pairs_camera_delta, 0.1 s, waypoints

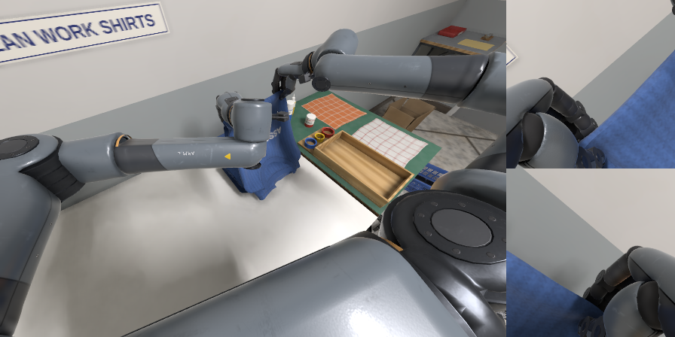R 94 -258 592, -15 44 88, -61 -74 27, 3, tips 16 40 122, 25 58 125, 6 60 124, -13 55 122. L -63 -155 527, -19 22 96, 37 92 -13, 3, tips 18 -40 122, 25 -60 125, 6 -59 125, -13 -52 121. Base. Head -20 53. Camera 625, 0 -61 -80

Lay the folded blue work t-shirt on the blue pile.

R: position x=-6 y=-2 z=+7 rotation rx=+0.1 ry=+0.0 rz=+0.1 grip=-3 thumb thumb_x=+5 thumb_y=+29 thumb_z=-15 index index_x=-2 index_y=-20 index_z=-9 middle middle_x=+0 middle_y=-10 middle_z=-4 ring ring_x=+0 ring_y=-1 ring_z=+0 | L: position x=-5 y=-2 z=+7 rotation rx=+1.2 ry=-0.3 rz=+0.5 grip=-3 thumb thumb_x=+3 thumb_y=-29 thumb_z=-15 index index_x=-2 index_y=+22 index_z=-9 middle middle_x=+0 middle_y=+12 middle_z=-6 ring ring_x=+0 ring_y=+1 ring_z=+0 | base forward=+0 left=+0 turn_left=-0.1 | head pan=+0.1 tilt=+0.1
